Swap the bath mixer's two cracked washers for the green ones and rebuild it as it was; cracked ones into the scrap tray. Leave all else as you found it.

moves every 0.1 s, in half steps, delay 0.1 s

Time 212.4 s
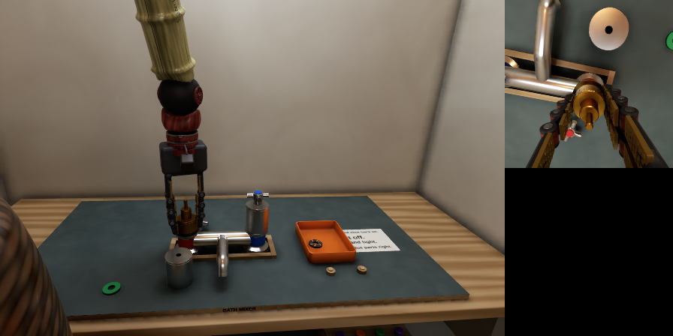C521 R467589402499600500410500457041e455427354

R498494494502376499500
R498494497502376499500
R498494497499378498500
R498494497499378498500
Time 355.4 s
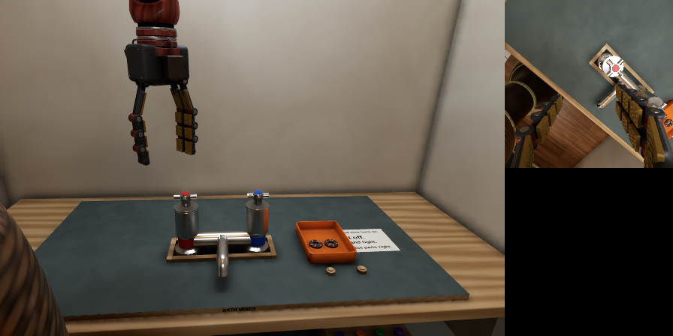C521 R463543385500600500563500578080e446391323

hold
hold
hold
hold
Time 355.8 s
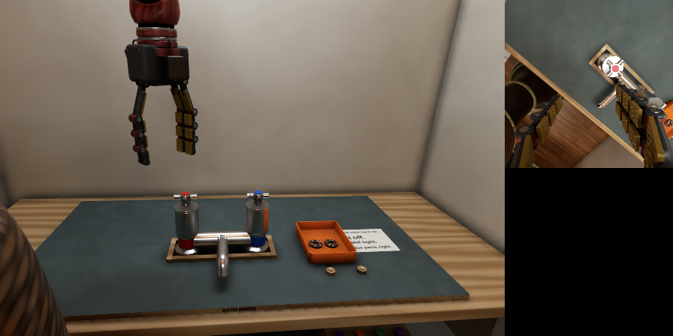C521 R463543385500600500563500578080e446391323

hold
hold
hold
hold
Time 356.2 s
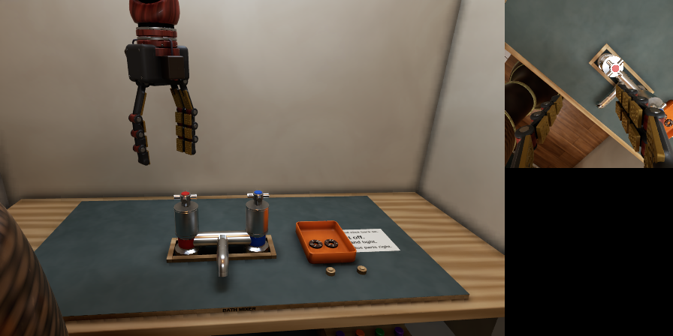C521 R463543385500600500563500578080e446391323

done
